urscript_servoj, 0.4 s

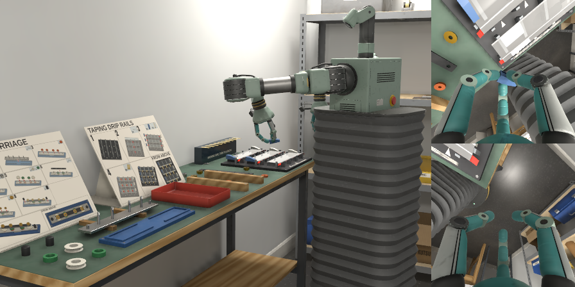R joints 105 53 -119 120 -112 86 -68, 406 -271 118, -6 0 -100, 27 -96 -2, 37, tips 0 -27 146, 23 14 147, -23 13 146. L joints 82 52 -89 122 -108 88 -38, 379 160 130, -15 -32 -94, 21 -94 28, 16, tips 0 15 146, 14 -8 146, -14 -9 146. Torso joints 436. Base. Camera -1134 2097 505, 68 -72 -16, -72 -69 0
servoj([1.8365, 0.9285, -2.0849, 2.0896, -1.9588, 1.4987, -1.1784]) # right
rq_move(189) # right
set_thumb([0.000, -0.027, 0.146]) # right
set_index([0.023, 0.014, 0.147]) # right
set_middle([-0.023, 0.013, 0.146]) # right
servoj([1.4378, 0.9024, -1.5570, 2.1231, -1.8762, 1.5362, -0.6571]) # left
rq_move(226) # left
set_thumb([0.000, 0.015, 0.146]) # left
set_index([0.014, -0.008, 0.146]) # left
set_middle([-0.014, -0.009, 0.146]) # left
set_torso([0.436])
set_base([0.000, 0.000, 0.0000])

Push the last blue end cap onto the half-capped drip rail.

servoj([1.8373, 0.9294, -2.0845, 2.0917, -1.9589, 1.4989, -1.1772]) # right
rq_move(188) # right
set_thumb([0.000, -0.026, 0.146]) # right
set_middle([-0.023, 0.013, 0.147]) # right
servoj([1.5623, 0.7078, -1.7601, 2.1090, -2.1286, 1.6551, -0.9090]) # left
rq_move(253) # left
set_thumb([0.000, 0.011, 0.144]) # left
set_index([0.012, -0.007, 0.145]) # left
set_middle([-0.010, -0.005, 0.144]) # left
set_base([0.000, 0.000, 0.0002])
